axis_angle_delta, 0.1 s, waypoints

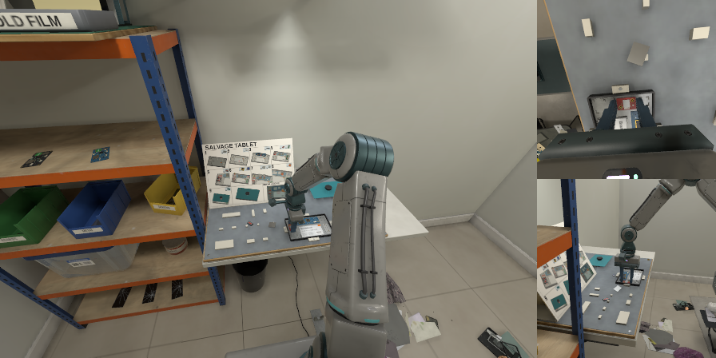R 579 -53 31, 1 0 -100, 100 0 1, 34. Base. Camera 21 137 733, 78 -12 -61, -16 -99 0

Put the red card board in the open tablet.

position: 0.0 0.0 0.0; rotation: -0.66 0.57 -0.48 0.3; gripper: 3.0
